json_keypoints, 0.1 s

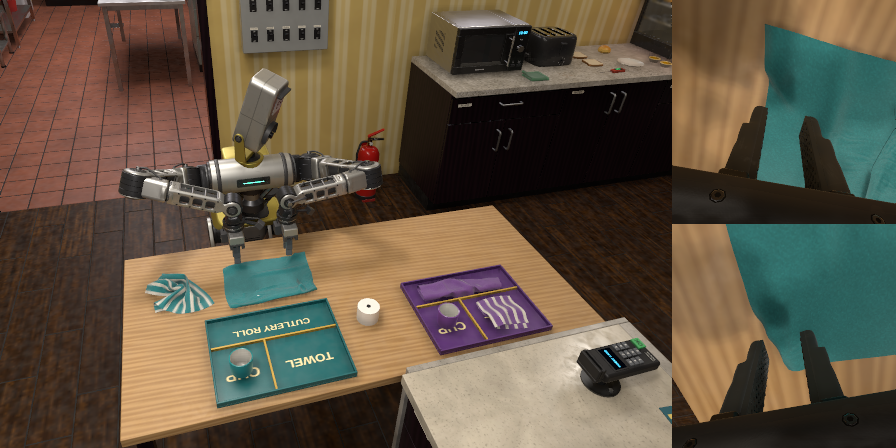R 325 -102 52, 0 0 -100, 100 1 0, 28. L 323 73 52, 0 0 -100, 100 0 0, 28. Base. Camera 1707 -229 1178, -77 26 -58, 29 95 4
{"right": {"points": [324.8, -101.8, 171.9, 300.7, -102.3, 51.9, 348.4, -101.9, 51.8]}, "left": {"points": [322.9, 72.7, 172.1, 346.7, 72.8, 52.1, 298.6, 72.8, 52.2]}, "base": [0.0, 0.0, 0.000]}

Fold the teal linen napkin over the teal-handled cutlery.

{"right": {"points": [325.5, -99.7, 155.8, 301.4, -100.0, 35.9, 349.1, -100.0, 35.8]}, "left": {"points": [323.5, 72.1, 156.1, 347.4, 72.1, 36.1, 299.3, 72.1, 36.1]}}
